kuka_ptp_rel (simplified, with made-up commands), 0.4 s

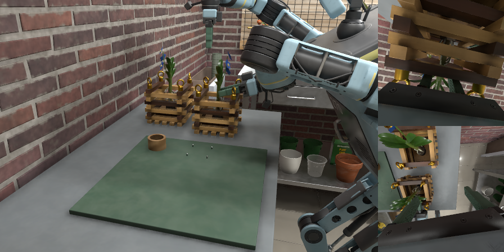R joints 158 41 -104 80 -64 106 -140, 534 -284 286, 0 0 -100, 0 -100 0, 110. L joints 137 -11 -107 111 -147 98 119, 475 -132 137, 94 -15 -31, 16 99 0, 33. Torso joints 358. Base. Camera 488 959 433, 9 -93 -36, -100 -10 0

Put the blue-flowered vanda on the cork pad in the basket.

R: PTP_REL {A1 -0.09, A2 -0.03, A3 -0.03, A4 -0.04, A5 -0.03, A6 -0.05, A7 -0.03}
L: PTP_REL {A1 7.06, A2 4.04, A3 12.45, A4 3.29, A5 23.72, A6 -3.16, A7 -20.75}
